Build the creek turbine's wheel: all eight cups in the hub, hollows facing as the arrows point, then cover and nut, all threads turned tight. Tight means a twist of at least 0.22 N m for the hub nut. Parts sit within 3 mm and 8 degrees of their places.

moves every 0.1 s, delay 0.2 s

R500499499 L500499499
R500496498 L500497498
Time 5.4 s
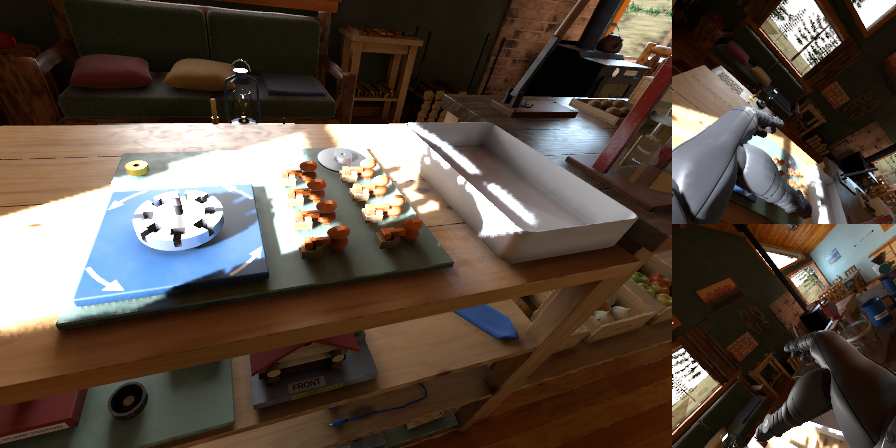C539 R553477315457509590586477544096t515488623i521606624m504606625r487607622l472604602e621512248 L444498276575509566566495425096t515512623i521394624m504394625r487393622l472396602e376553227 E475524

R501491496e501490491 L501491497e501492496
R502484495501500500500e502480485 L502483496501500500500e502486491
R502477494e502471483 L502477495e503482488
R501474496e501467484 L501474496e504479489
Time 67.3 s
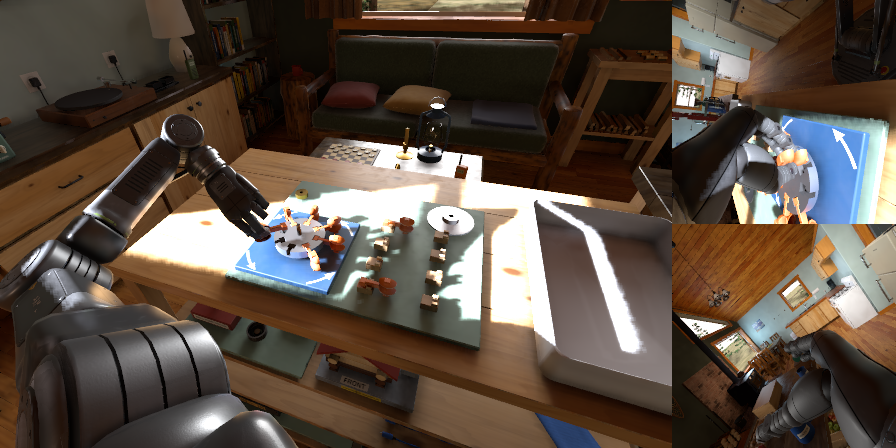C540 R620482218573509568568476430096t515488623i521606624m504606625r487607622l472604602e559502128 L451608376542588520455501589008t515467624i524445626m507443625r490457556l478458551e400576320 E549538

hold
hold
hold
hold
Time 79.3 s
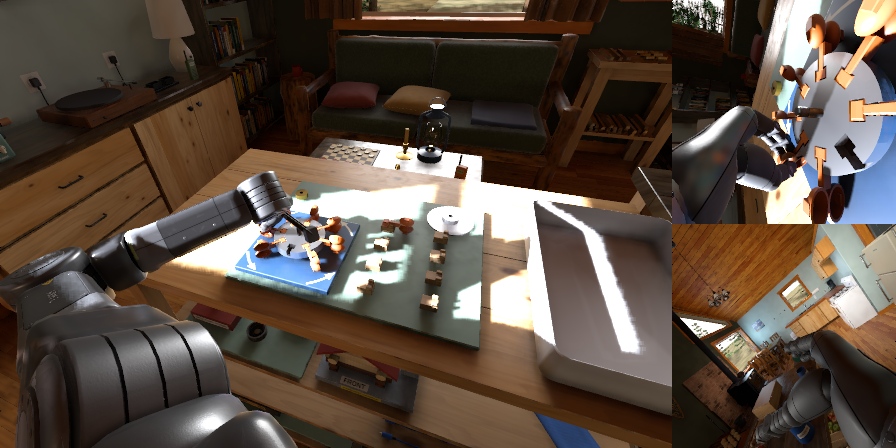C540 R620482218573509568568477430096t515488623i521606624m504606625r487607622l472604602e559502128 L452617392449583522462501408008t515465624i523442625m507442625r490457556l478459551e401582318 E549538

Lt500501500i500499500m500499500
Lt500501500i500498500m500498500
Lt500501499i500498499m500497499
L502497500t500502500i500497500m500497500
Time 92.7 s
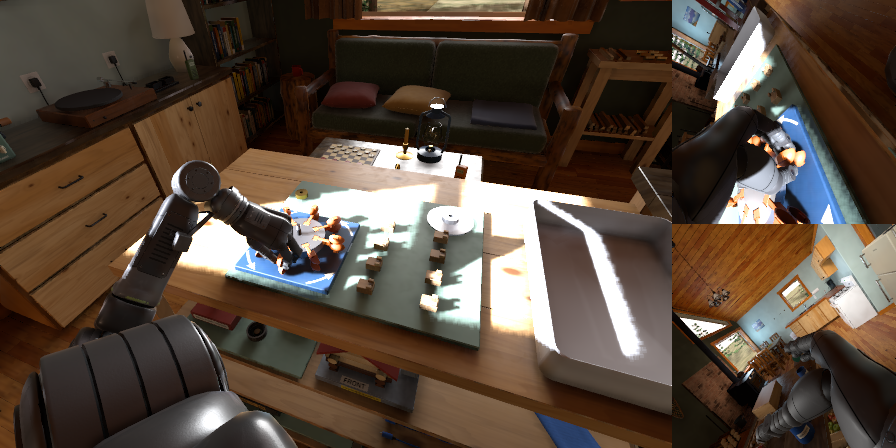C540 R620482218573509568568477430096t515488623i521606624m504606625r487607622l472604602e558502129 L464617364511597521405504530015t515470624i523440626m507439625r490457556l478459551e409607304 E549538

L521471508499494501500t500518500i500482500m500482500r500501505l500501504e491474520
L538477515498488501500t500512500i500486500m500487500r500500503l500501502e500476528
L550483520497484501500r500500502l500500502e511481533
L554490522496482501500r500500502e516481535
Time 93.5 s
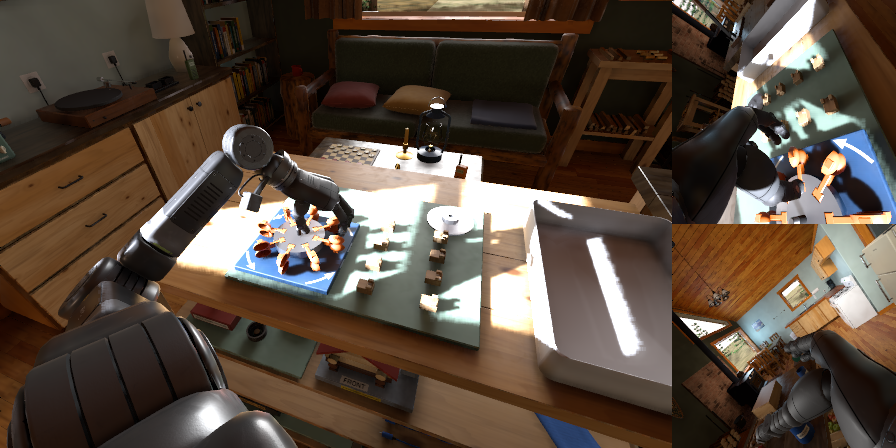C540 R620482218573509568568477430096t515488623i521606624m504606625r487607622l472604602e558502128 L494604376502599516400502495057t515489624i523417626m507418625r490460563l478461557e413587328 E549538

L543499519498485499500r500500502l500500502e537505522
L549500521497483499500l500500501e553520520
L555500522497482499500e562520518
L558500522497482498500e565515515
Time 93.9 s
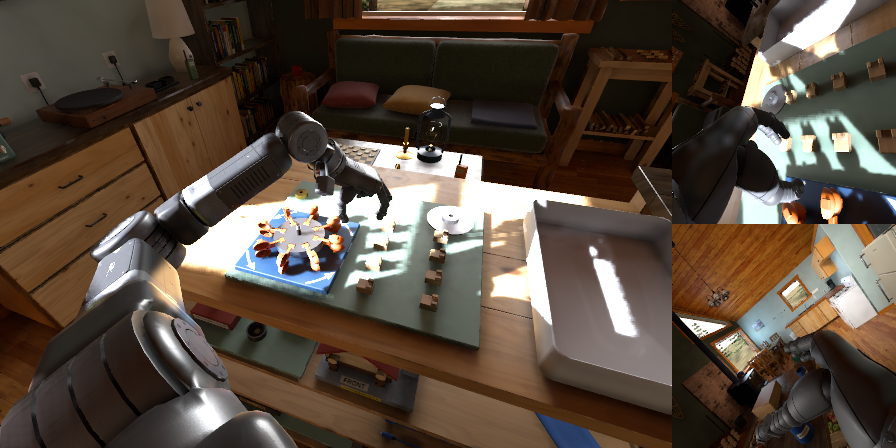C540 R619482218573509568568477430096t515488623i521606624m504606625r487607622l472604602e558502128 L513604385498599511404501471057t515489624i523417626m507418625r490460566l479461559e429585339 E549538

L557501522497482499500
L557503522497481499500
L555505521498482499500
L554508521498482498500
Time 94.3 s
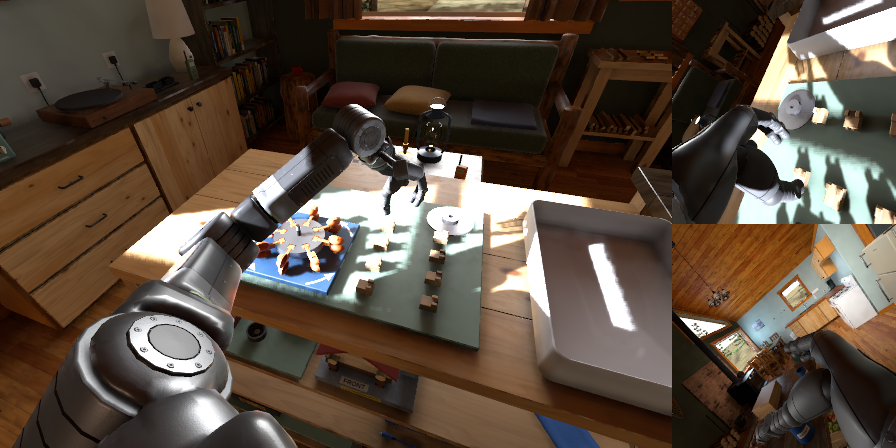C540 R620483218573509568568477430096t515488623i521606624m504606625r487607622l472604602e558502128 L534605393497600505414501449057t515489624i523417626m507418625r490460566l479461560e456589344 E549538

L551512520498482498500
L543517516499485498500
L533520512499488498500
L520521507500492499500
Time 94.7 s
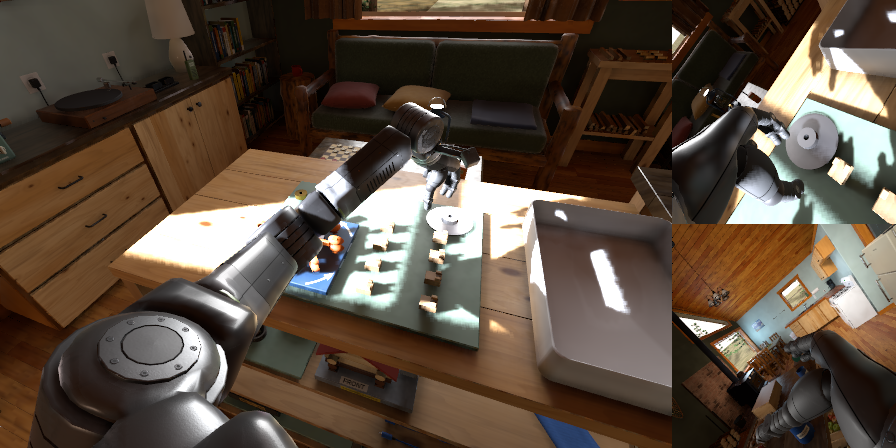C540 R620483218573509568568477430096t515488623i521606624m504606625r487607622l472604602e558502128 L557610403499600500432500427057t515489624i523417626m507418625r490460566l479461560e479587343 E549538

L510519503
L503511500
hold
hold
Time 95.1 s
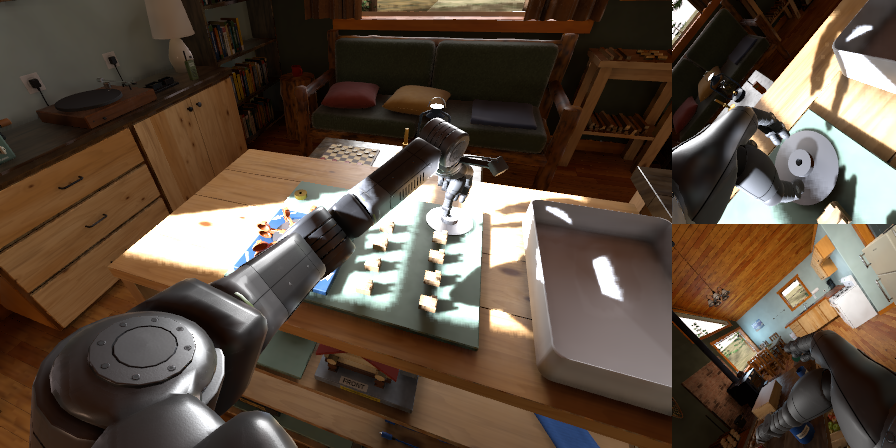C540 R620483218573509568568477430096t515488623i521606624m504606625r487607622l472604602e558502128 L562618405500600500437500422057t515489624i523417626m507418625r490460566l479461560e485587341 E549538

hold
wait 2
L499500499
hold
hold
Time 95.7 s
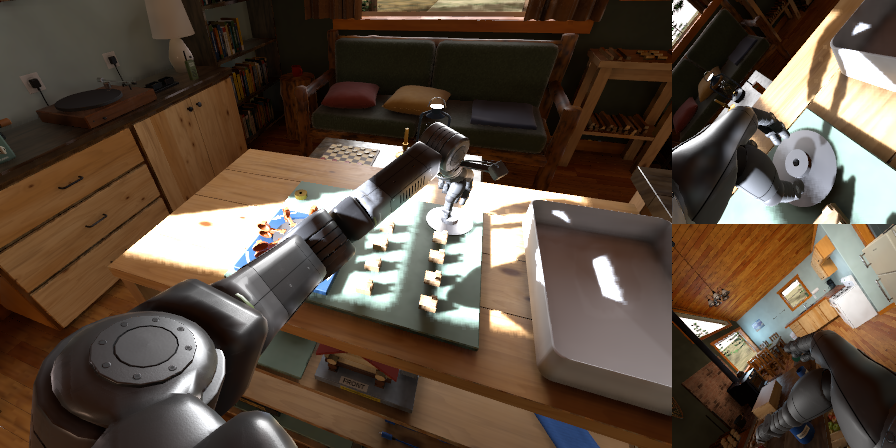C540 R620483218573509568568477430096t515488623i521606624m504606625r487607622l472604602e558502128 L562618405500600500437500422057t515489624i523417626m507418625r490460566l479461560e485588341 E549538

hold
L499507501t500496500i500503500m500504500
L499515502t500495500i500505500m500505500
L499517501t500495500
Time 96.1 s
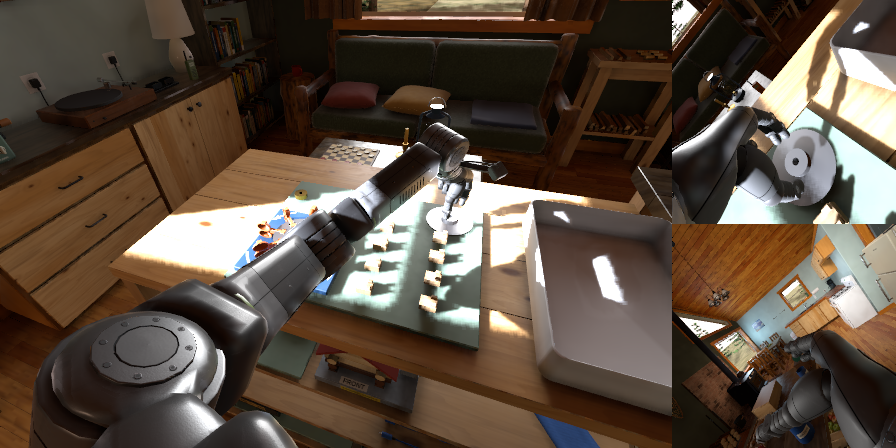C540 R620483218573509568568477430096t515488623i521606624m504606625r487607622l472604602e558502128 L562619405500600500437500422056t515489624i523418626m507418625r490460566l479461559e485588341 E549538

L500513500t500495500i500505500m500505500
L500507500t500496500i500505500m500505500
Lt500496500i500505500
L499499500t500497500i500506500m500505500
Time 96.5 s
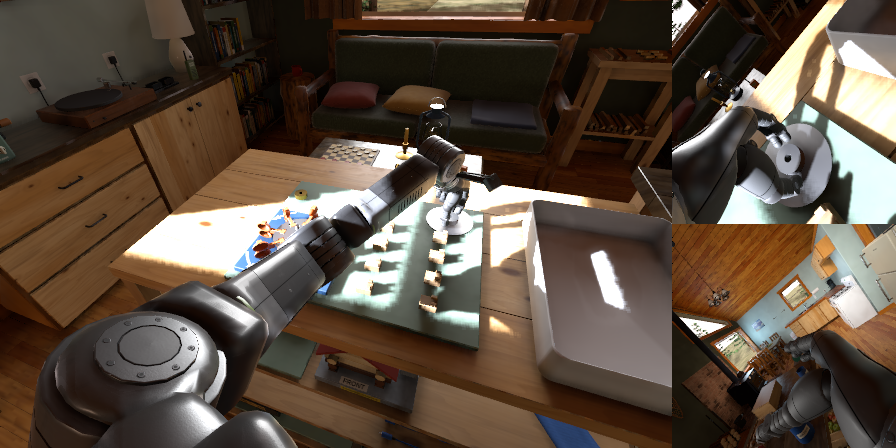C540 R620483218573509568568477430096t515488623i521606624m504606625r487607622l472604602e558502128 L562625405500600500437500422042t515482624i523425626m507426625r490460566l479461560e485590340 E549538

Lt500496500i500506500m500505500
Lt500496500i500506500
Lt500496500i500506500m500499500
Li500502499m499501499
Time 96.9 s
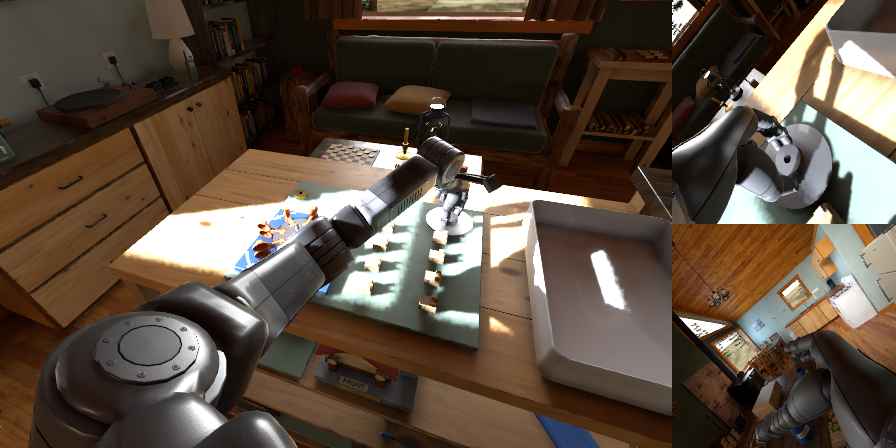C540 R620483218573509568568477430096t515488623i521606624m504606625r487607622l472604602e558502128 L562625405500600500437500422035t515480624i524430626m507430625r490460566l479461559e484590340 E549538

Lt500490498i500505498m499505498r500500498l500500498
Lt501483496i499508497m499508497r500500497l501500497
Lt502483496m500508498
Lt502483496i499510498m500508498r500500497l501499497
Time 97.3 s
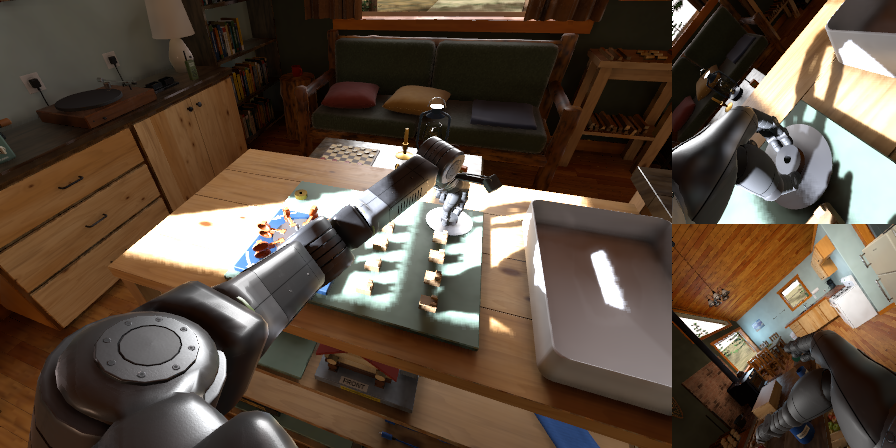C540 R620483218573509568568477430096t515488623i521606624m504606625r487607622l472604602e558502128 L562625405500600500437500422032t515478624i524431625m506431624r490460564l479461557e484590340 E549538

L500497500t501486497i499509498m500506499r500500497
L500488500t501489498i499507499m500505499l500500498
L500477499500499500500r500500497l500500498
L497464499500498499500t501488497i498508498l500500498
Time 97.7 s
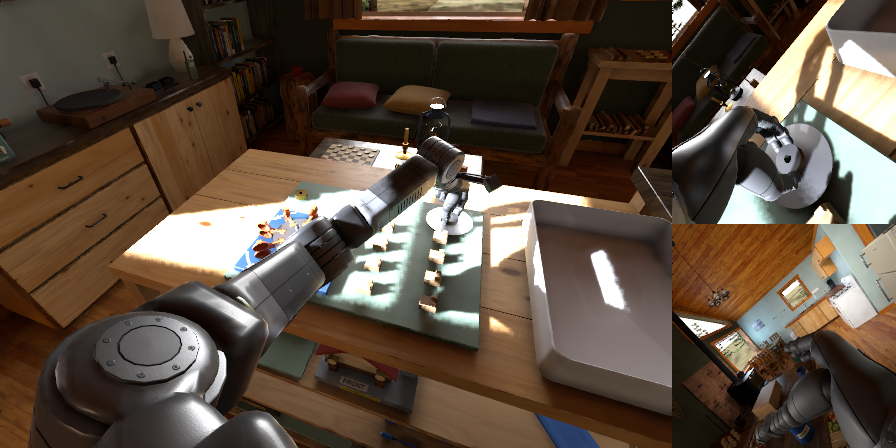C540 R620483218573509568568477430096t515488623i521606624m504606625r487607622l472604602e558502128 L562623405500600500437500422032t515478624i524431625m506431625r490460561l479460555e485589340 E549538

L492457498500496500500r500500497l500499498
L476460495500495500500t502486497m500506498l500499498
L460468491500495500500t502484497i499509498m500507498r499499498
L450480489499495500500t502483496
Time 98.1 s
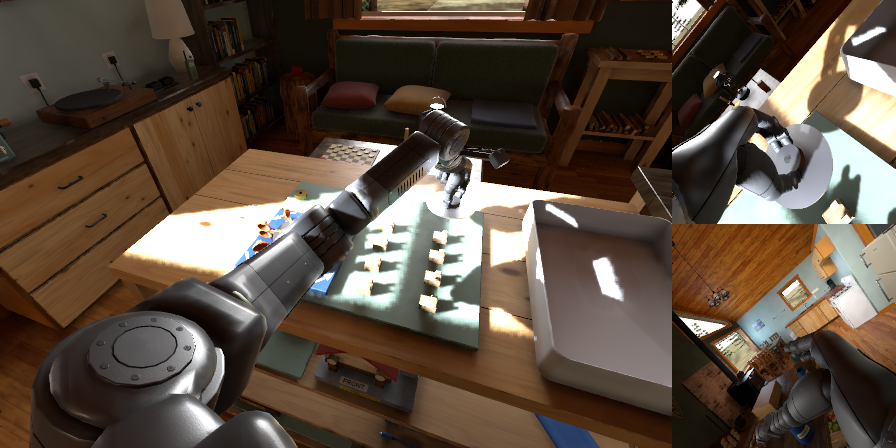C540 R620483218573509568568477430096t515488623i521606624m504606625r487607622l472604602e557502128 L557608404500600501442501419032t515478624i524431625m506431625r491460558l479459552e481586343 E549538

L447487488499495500500l500499499e451507504
L445492488499495500500i498510498r500499499
L444495488499494501500
L445497487499494501500
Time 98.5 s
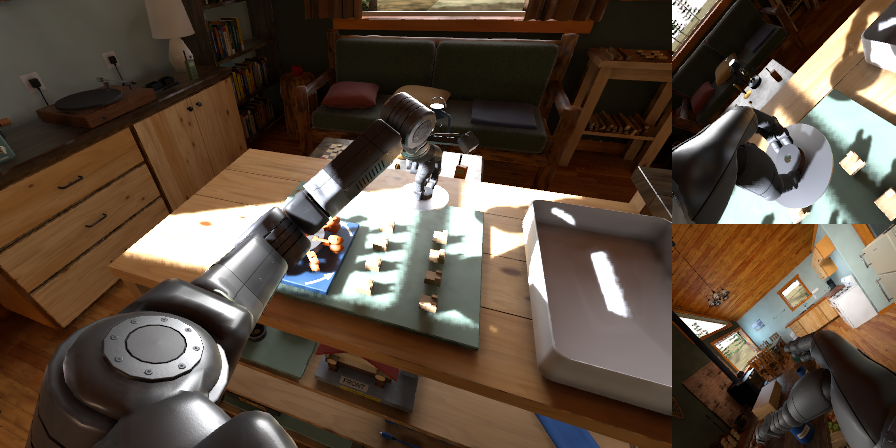C540 R620482218573509568568477430096t515488623i521606624m504606625r487607622l472604602e558502128 L536601399501600500448501415031t515477624i524431626m506431625r490459557l478458551e461589345 E549538

L446498487500495500500r500498499
L446499488500495500500
L444500488499494501500
L446501488499494501500
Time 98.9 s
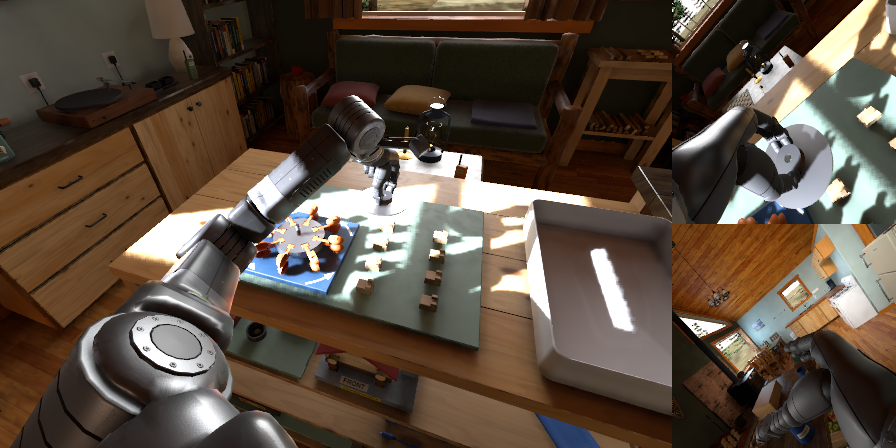C540 R620482218573509568568477430096t515488623i521606624m504606625r487607622l472604602e558502128 L509600393501600501456501410031t515477624i523431626m506431625r490457556l478458551e439589341 E549538

L448501488499495500500e451493478
L449502488499495500500e461505474
L450502488500495501500e471516471
L454504489500496501500
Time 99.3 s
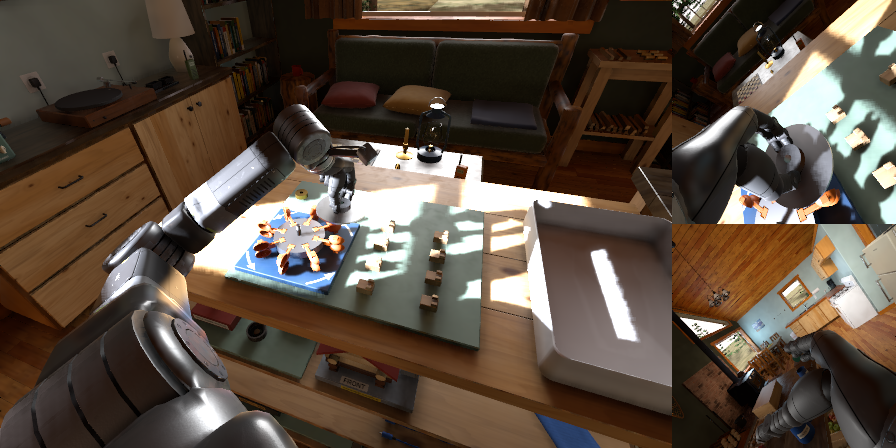C540 R620482218573509568568477430096t515488623i521606624m504606625r487607622l472604602e558502128 L487601388501600500463501407031t515477624i523431626m506431625r490457556l478458551e419587332 E549538

L461506492499496501500
L471510494499497501500
L483511497
L492508499
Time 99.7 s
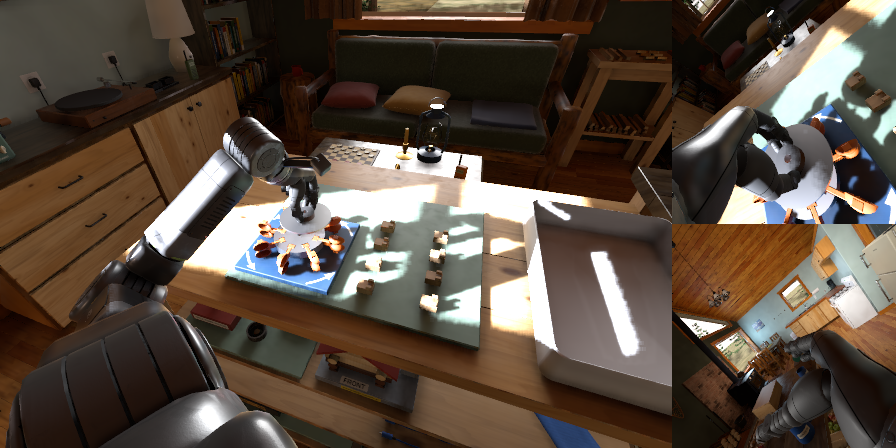C540 R620482218573509568568477430096t515488623i521606624m504606625r487607622l472604602e558502128 L473604385501600500468501405031t515477624i523431626m506431625r490457556l478458551e412596321 E549538

hold
L501500500
hold
hold
hold
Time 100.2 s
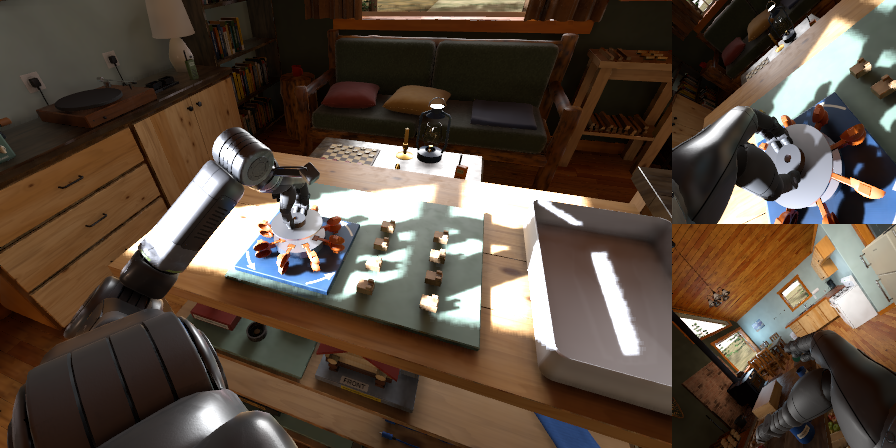C540 R620482218573509568568477430096t515488623i521606624m504606625r487607622l472604602e558502128 L471606385500600500468500405031t515477624i523431626m506431625r490457556l478458551e412598319 E549538

L502499500
L503499500
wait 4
L501500501502500499500
L501502501
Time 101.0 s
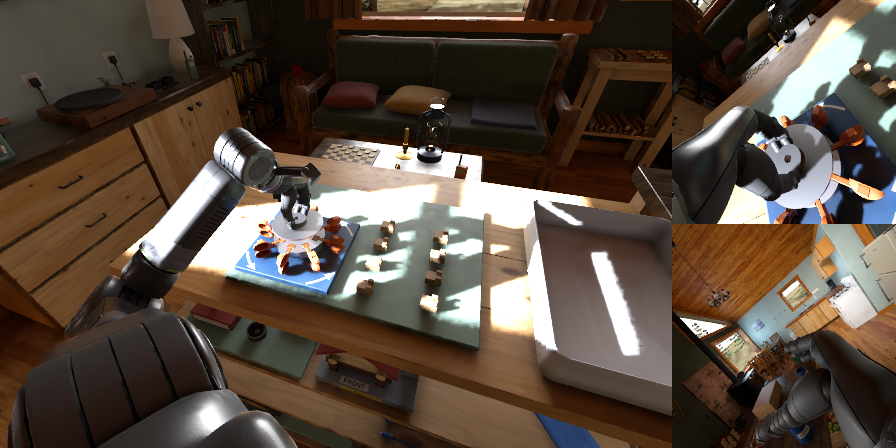C540 R620482218573509568568477430096t515488623i521606624m504606625r487607622l472604602e558502128 L471606385500600500468500405031t515477624i523431626m506431625r490457556l478458551e412598319 E549538

L501503500
L501504500
L502504500
L502504500
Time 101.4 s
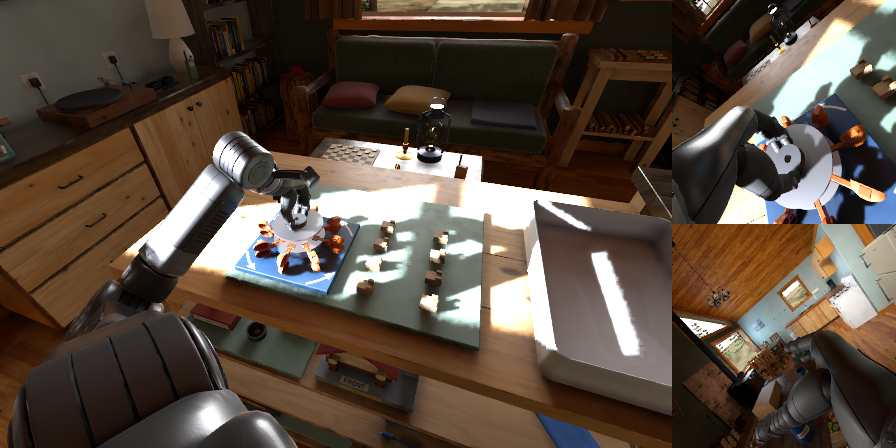C540 R620482218573509568568477430096t515488623i521606624m504606625r487607622l472604602e558502128 L471608385501600502468502405031t515477624i523431626m506431625r490457556l478458551e412600317 E549538

L501504500
L501504500
L501504500
L501504500
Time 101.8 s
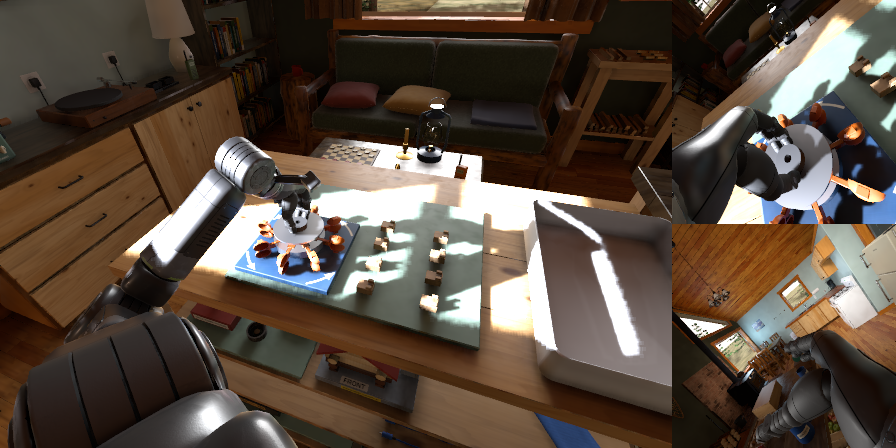C540 R620482218573509568568477430096t515488623i521606624m504606625r487607622l472604602e558502128 L471610385501600502468502405031t515477624i523431626m506431625r490457556l478458551e412601316 E549538

L501505500
L501504500
L501504500
L501504500
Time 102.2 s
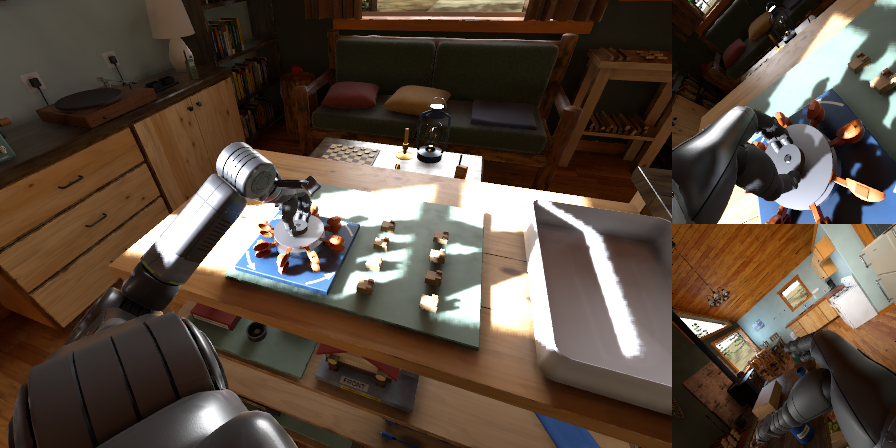C540 R620482218573509568568477430096t515488623i521606624m504606625r487607622l472604602e558502128 L471612385501600502468502405031t515477624i523431626m506431625r490457556l478458551e412602315 E549538

L501504500
L501503500
hold
hold
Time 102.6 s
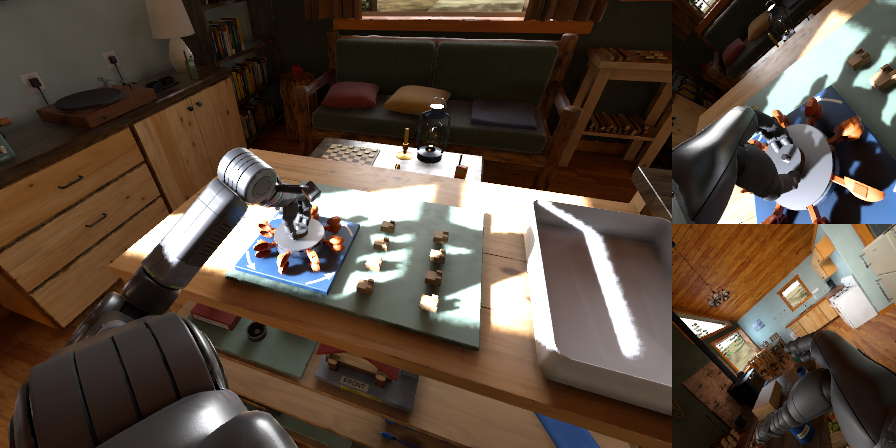C540 R620482218573509568568477430096t515488623i521606624m504606625r487607622l472604602e558502128 L471614385501600502468502405031t515477624i523431626m506431625r490457556l478458551e412603314 E549538

L502500500t501487497i499508498m501506498
L502501501t500495499i500503499m500502499
Lt500501500i500499500m500499500
L501501500t500501500i500498500
Lt500502500i500498500m500498500
L501499500t500502500i500498500m500497500
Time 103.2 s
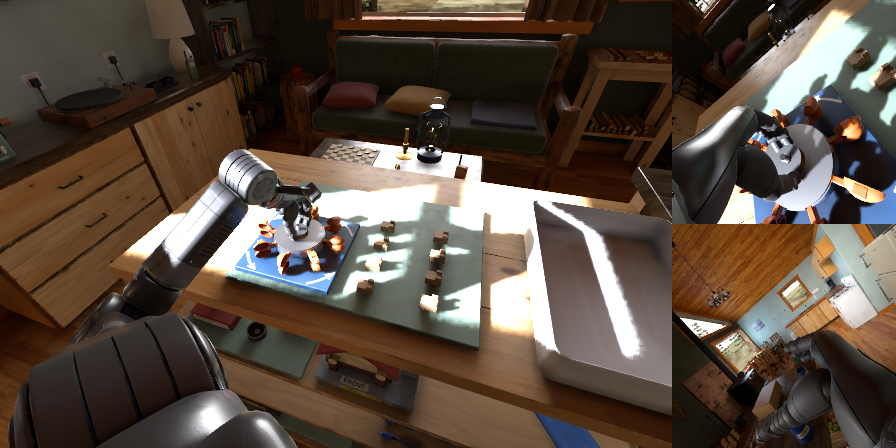C539 R620482218573509568568477430096t515488623i521606624m504606625r487607622l472604602e558502129 L471614385501600502468502405034t515479624i524430626m506430625r490457556l478458551e412603315 E549538

L501487502t500505500i500494500m500494500r500501501l500500501
L501475507501499500500t500510500i500490500m500491500r500502504l501502503
L499475523500496500500t500506500r500501503l500501503
L498482540499493500500r500502506l501502505
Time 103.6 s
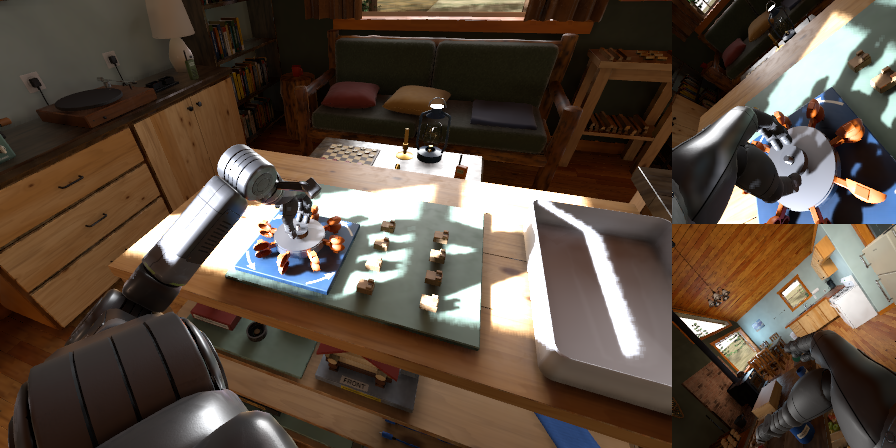C540 R620482218573509568568477430096t515488623i521606624m504606625r487607622l472604602e558502128 L471609386501600502468503405045t515484624i524424626m506424625r490458557l478459552e412600317 E549538

L498489551499491500500r500501504l500501503
L499494554500490501500r500500504
L498498555500490501500r500500503l500500502
L497501554500490500500
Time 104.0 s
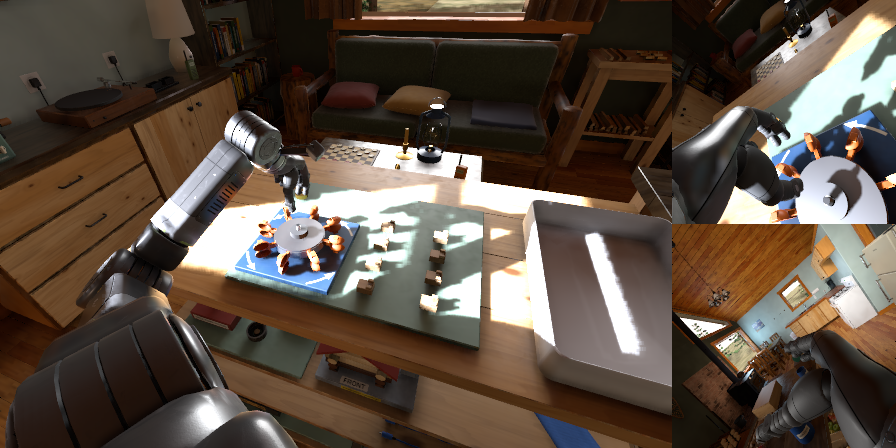C540 R620482218573509568568477430096t515488623i521606624m504606625r487607622l472604602e558502128 L470604406501600501480501402053t515487624i524419626m506420625r490459563l478461556e416588330 E549538

L497507553501489500500r500500502
L498513549501490500500r500500502l500500502
L500521540500491500500r500501501
L501526528500493500500
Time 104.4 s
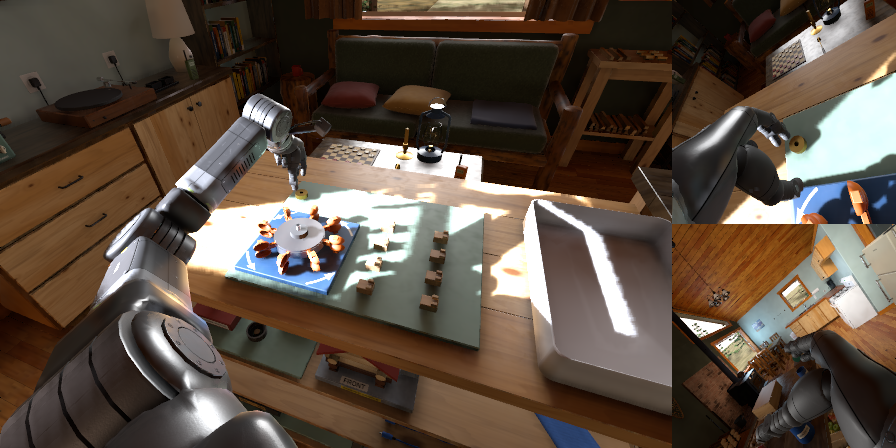C540 R619482218573509568568477430096t515488623i521606624m504606625r487607622l472604602e558502128 L467607428500600500495500400053t515487624i524419626m506420625r490459565l478460558e427582340 E549538

L502526515501496501500l501500501
L502521506
L502512501
hold
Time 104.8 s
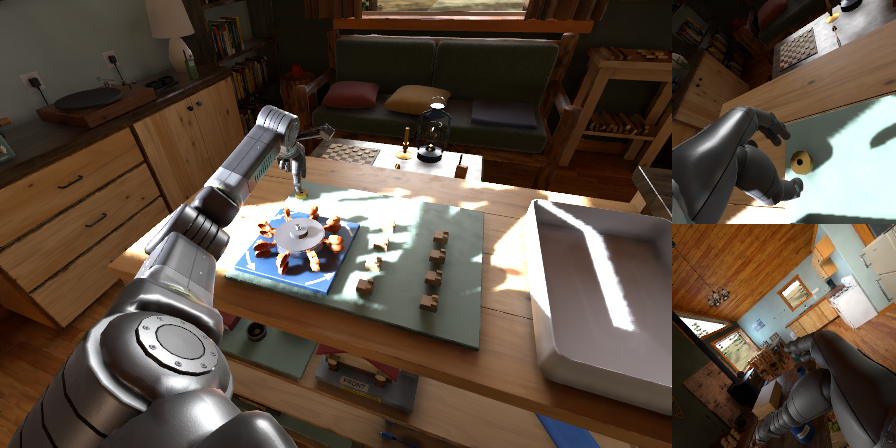C540 R620482218573509568568477430096t515488623i521606624m504606625r487607622l472604602e558502128 L467618436500600499502499400053t515487624i524419626m506420625r490460566l479461560e435584342 E549538

hold
hold
L501508499500499500500t500497500i500503499m500502500
L501515499t500495500i500505499m500505500
L501517499i500505500
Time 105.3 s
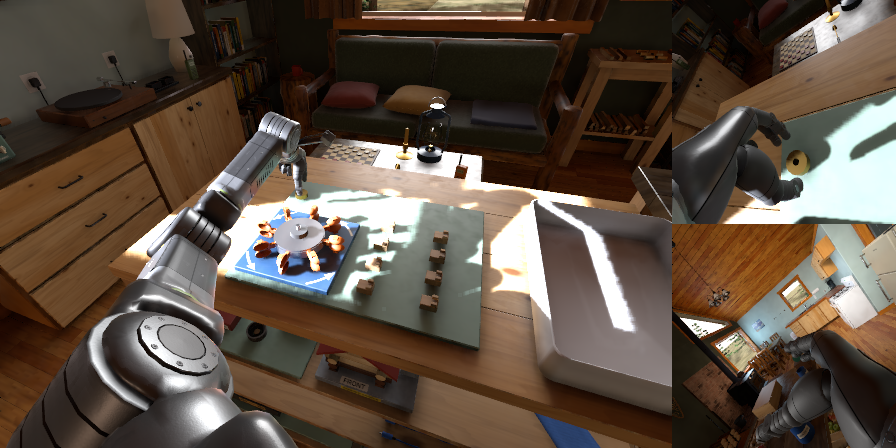C540 R620482218573509568568477430096t515488623i521606624m504606625r487607622l472604602e558502128 L467619436500600500502500400053t515487624i524419626m506420625r490460566l479461560e435585342 E549538

L501512499t500496500i500505500m500505500
L501507499t500496500i500504500m500504500
Li500505500m500504500
Lt500496500i500504500m500504500
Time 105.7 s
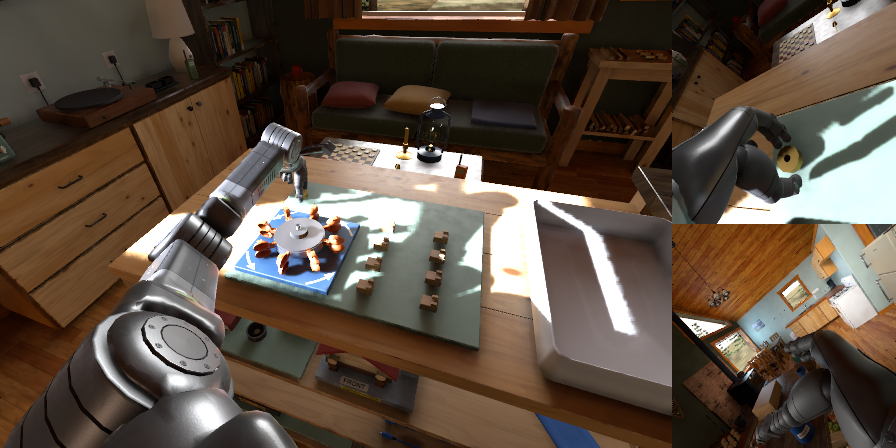C540 R620482218573509568568477430096t515488623i521606624m504606625r487607622l472604602e558502128 L467625436500600500503500400041t515481624i524426625m506426625r490460566l479461560e436588340 E549538

Lt500497500i500504500m500504500
Lt500496500i500504500m501504500
Li500504500m501504500
Lt500496500i500504500m500504500
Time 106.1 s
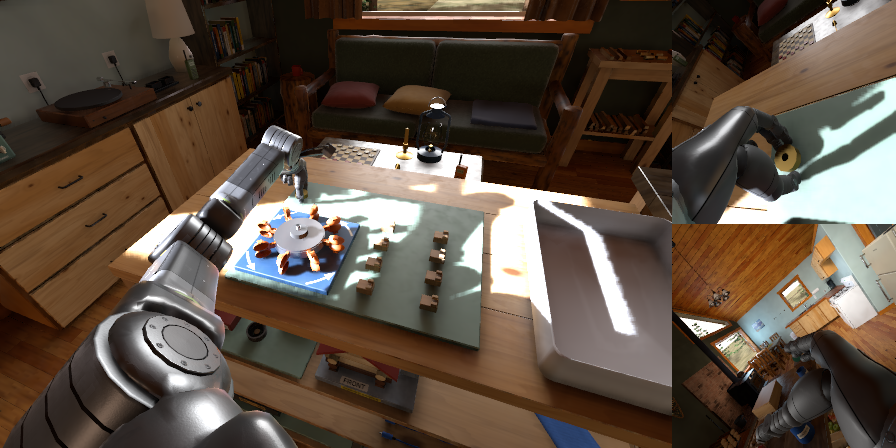C540 R620482218573509568568477430096t515488623i521606624m504606625r487607622l472604602e558502128 L467626436500600500503500400033t515478624i524430625m506430625r490460566l479461560e436588341 E549538

Lt500498500i500501500m500501500
Lt501491498i499503499m499503498r500499498l500500498
Lt501484496i499505498m500506497r500500497
Lt501483496i499507498m500507497l501500497
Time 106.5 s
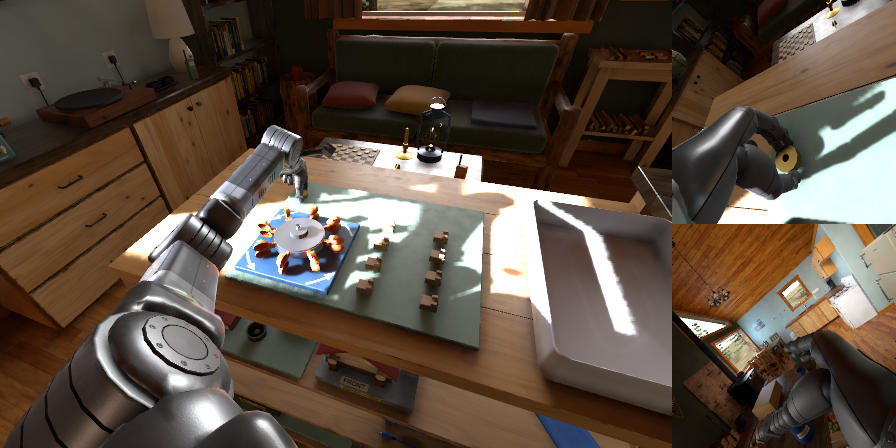C540 R620482218573509568568477430096t515488623i521606624m504606625r487607622l472604602e558502128 L467625436500600500503500400030t515477624i524432625m506432625r490460566l479461560e436588341 E549538

L501496500t501483496i499508498m500508498r500500497
L501486500t501484496r500500497l501500497
L501474499i499509498r500500497
L501461494500497500500r500500497l500500498
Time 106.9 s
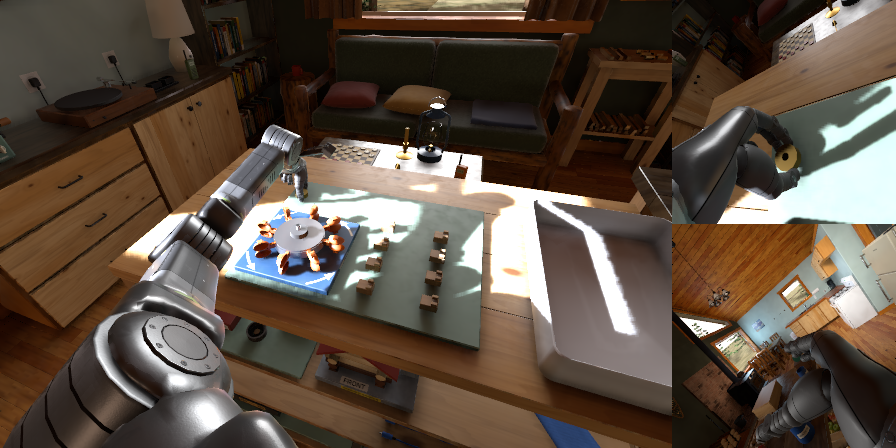C540 R620482218573509568568476430096t515488623i521606624m504606625r487607622l472604602e558502128 L467622436500600500503500400028t515475624i524432625m506433625r490460561l479460556e436587341 E549538

L502453486500493500500r500500497l500500498
L503457471500491500500
L504467456500490500500r500499498l500499498
L505480446500490500500
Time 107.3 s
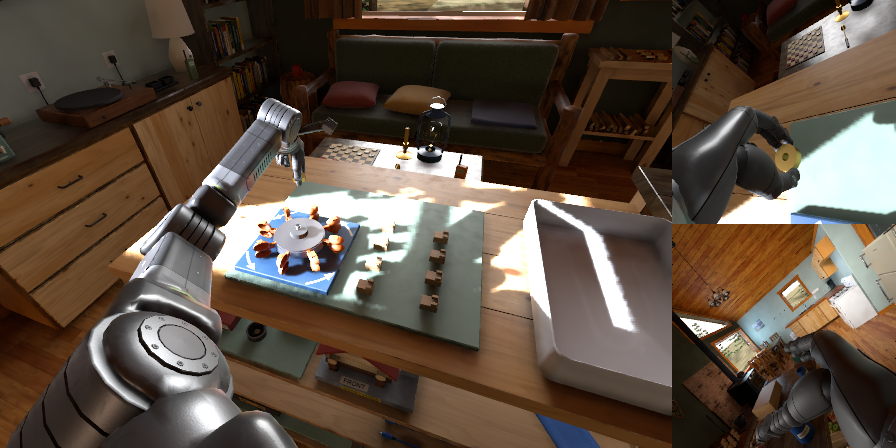C540 R620482218573509568568477430096t515488623i521606624m504606625r487607622l472604602e558502128 L468606430500600500511500401028t515475624i524432625m506433625r491460559l479460554e431583341 E549538

L505490440499490500500
L505497439498490500500r499499499l500499499
L506501441499490500500
L505504447499491500500e486505488
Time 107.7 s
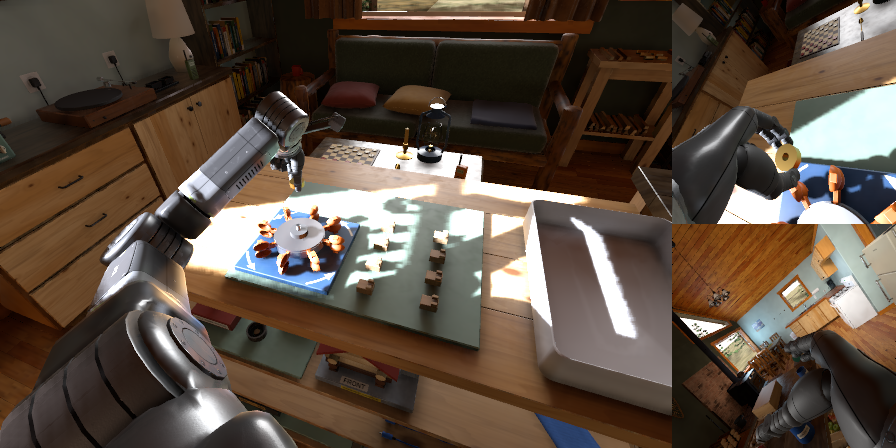C540 R620482218573509568568477430096t515488623i521606624m504606625r487607622l472604602e558502128 L470601403500600501528501404028t515475624i524432625m506433625r490459557l479459552e420584335 E549538

L504507456499492500500r500499499l500499499e483493491
L503511469e484489493
L503514480498498501500e488491495
L502510491e494495498
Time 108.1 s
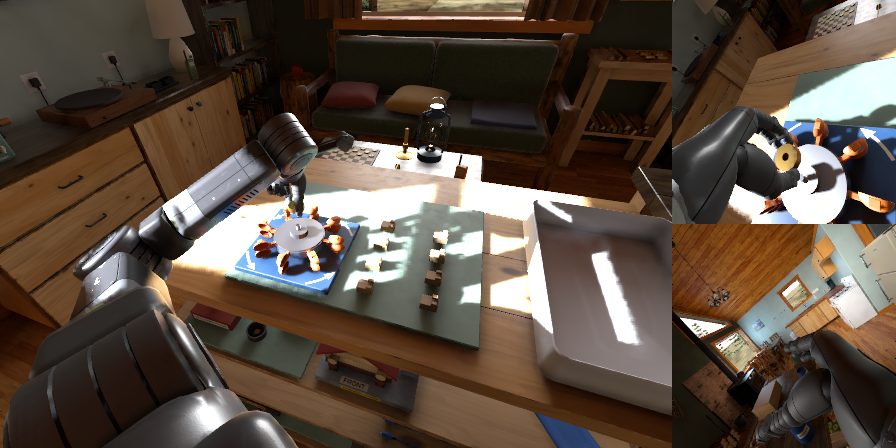C540 R620482218573509568568477430096t515488623i521606624m504606625r487607622l472604602e558502128 L471604387501600502536501407028t515475624i524432625m506433625r490458556l478458551e413584330 E549538

Le498497500
hold
hold
hold
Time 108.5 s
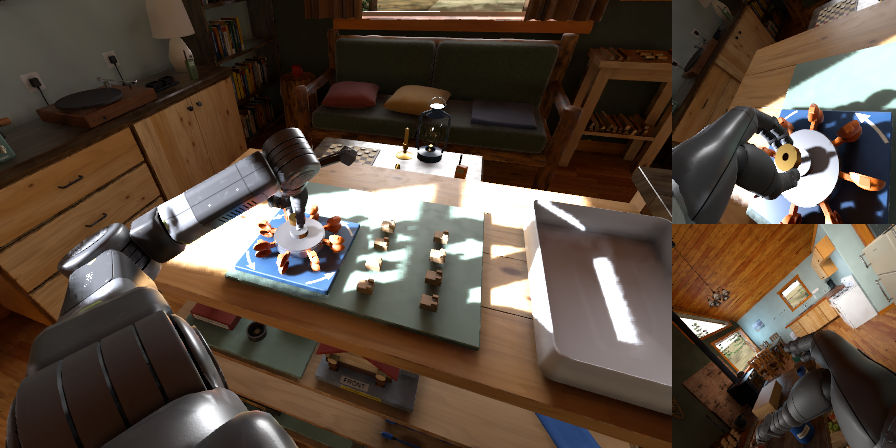C540 R620482218573509568568477430096t515488623i521606624m504606625r487607622l472604602e558502128 L471606385500600500536500407028t515475624i524432625m506433625r490458556l478458551e412582330 E549538

L501501500501500501500
L501503500501500502500e497492501
L502504500e495489501
L502504500e497491501
L501505500e497497499
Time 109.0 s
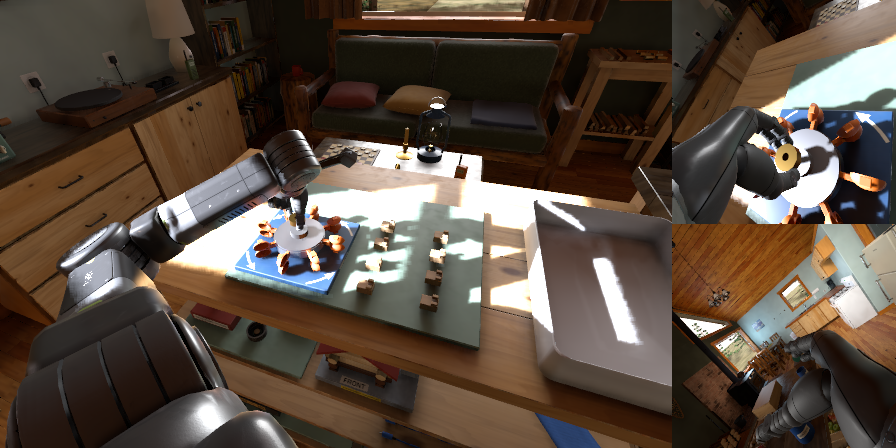C540 R619482218573509568568477430096t515488623i521606624m504606625r487607622l472604602e558502128 L471608385498600501536501407028t515475624i524432625m506433625r490458556l478458551e411580330 E549538

L501504500
L501502500
hold
hold
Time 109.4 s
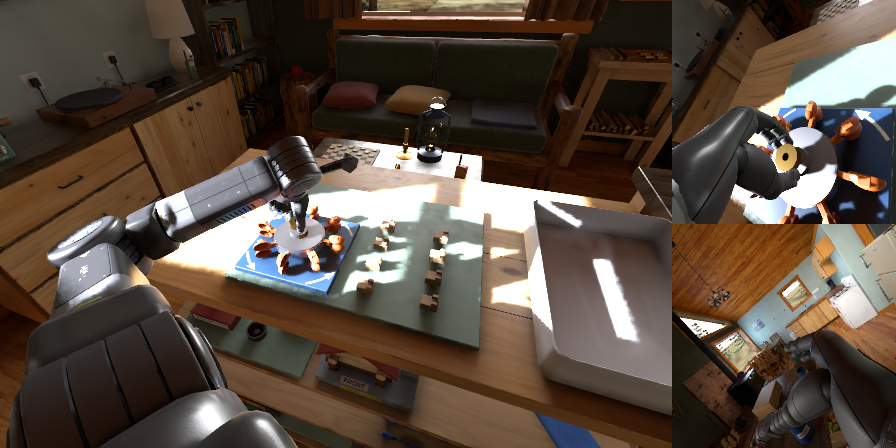C540 R620482218573509568568477430096t515488623i521606624m504606625r487607622l472604602e558502128 L471610385498600501536501407028t515475624i524432625m506433625r490458556l478458551e410579330 E549538

L502500500500504500500
L502501500500511500500
L502502500500523500500
L502503500500537500500
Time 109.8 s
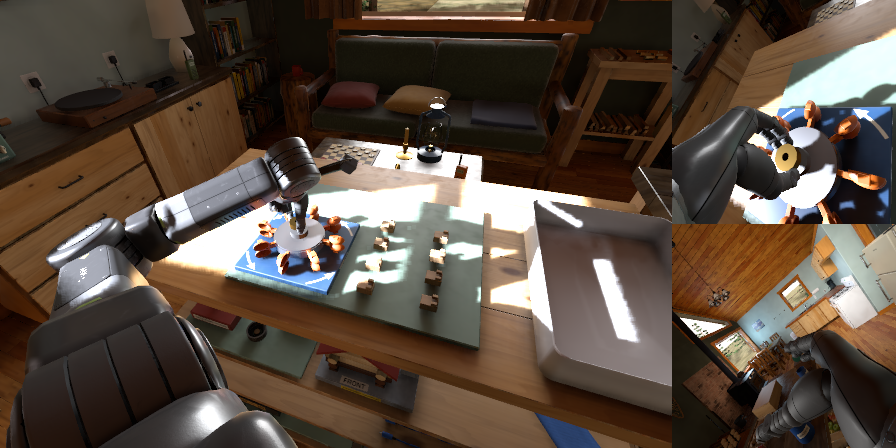C540 R620482218573509568568477430096t515488623i521606624m504606625r487607622l472604602e558502128 L471610385498600501525501403027t515475624i524432625m506433625r490458556l478458551e410580328 E549538

L501503500500545500500
L501502500500548500500
L501502500500549501500
L501502499500548500500
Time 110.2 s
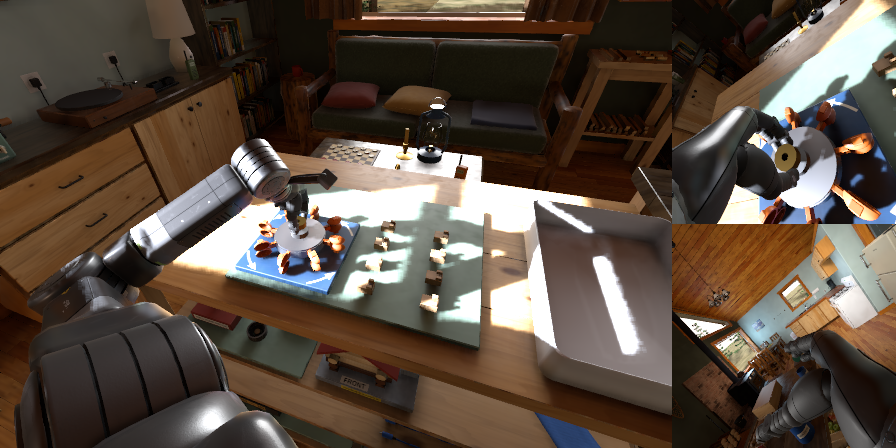C539 R620482218573509568568477430096t515488623i521606624m504606625r487607622l472604602e559502129 L471610385499600502470501405027t515475624i524433625m506433625r490458556l478458551e405589318 E549538

L501502499500548500500
L501502500500548500500
L502502500500548500500
L502501499499548500500
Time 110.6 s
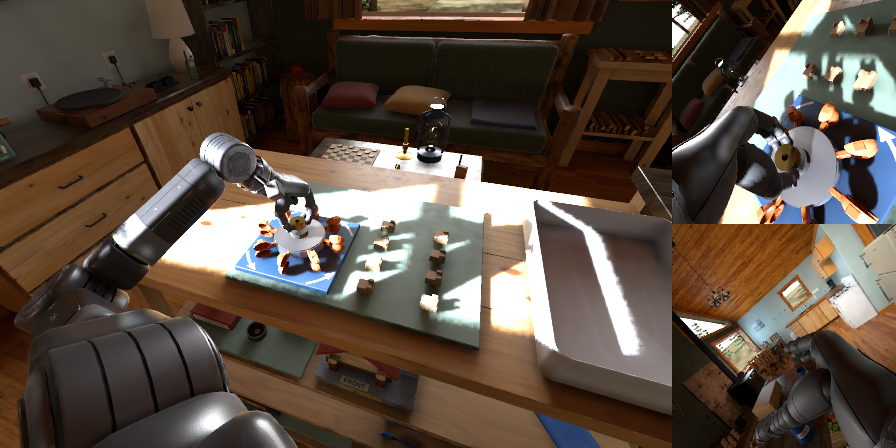C540 R620482218573509568568477430096t515488623i521606624m504606625r487607622l472604602e559502129 L471610385500600502416501446027t515475624i524433625m506433625r490458556l478458551e403588318 E549538

L502501499499549500500
L502501499499549500500
L503497500501549499500
L490510496497546501500
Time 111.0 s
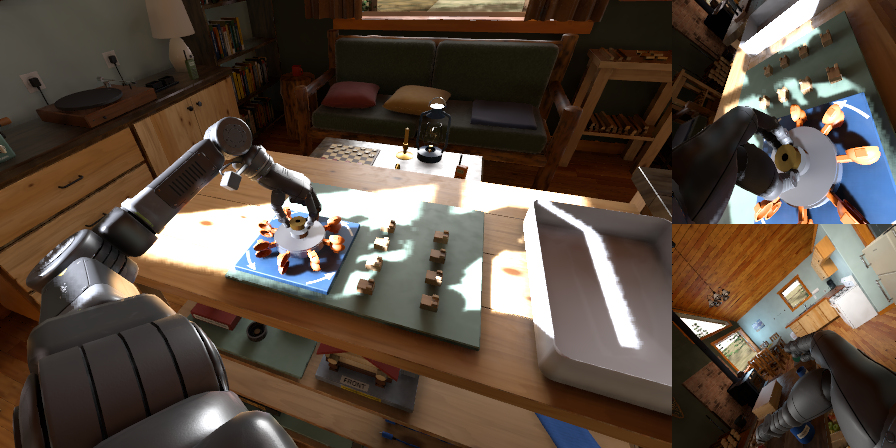C540 R620482218573509568568476430096t515488623i521606624m504606625r487607622l472604602e559502128 L471610385501600501403501523027t515476624i524434625m506434625r490458556l478458551e408576328 E549538

L474544478487546509500
L475541477486552510500
L484520488491555502500i499504499r500499500
L500499505501494499500t502491498i500499500m501501506 B500500500
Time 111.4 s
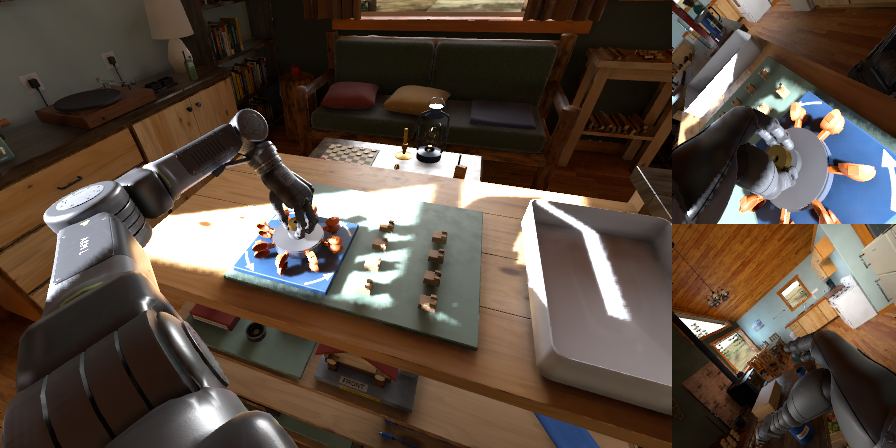C539 R620483218573509568568477430096t515488623i521606624m504606625r487607622l472604602e557502129 L466615381497600494433503575009t516466622i523440623m505444614r490458556l478458551e415571338 E549538

Lt500497499i500501500m501494509
Lt500497500i500502500m500498506
Li500503500m500504502
Lt500496500i500503500m499505501
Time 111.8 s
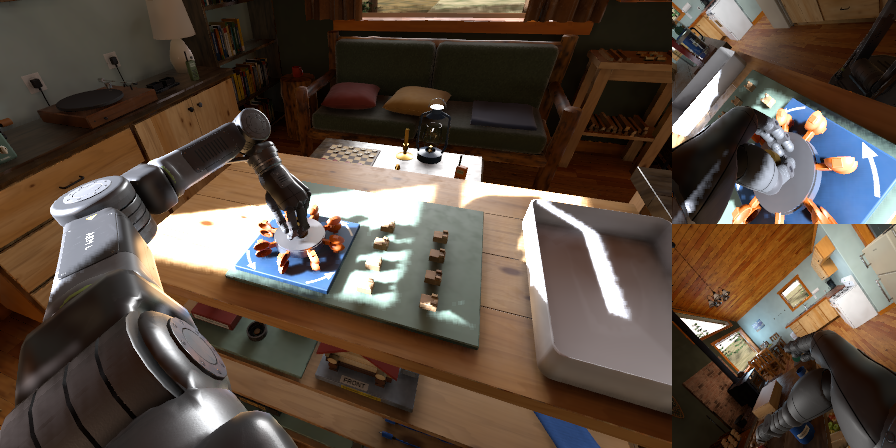C539 R619482218573508568568476430096t515488623i521606624m504606625r487607622l472604602e559502130 L467613382499600497424502565006t516460620i523441623m507439621r490457556l478458551e415565338 E549538

Lt500496499i500503500m499505501e503514499
L502501503500500500500i500503499m499505501e498497499
Lt500497499i500503499m499505501e497490500
hold
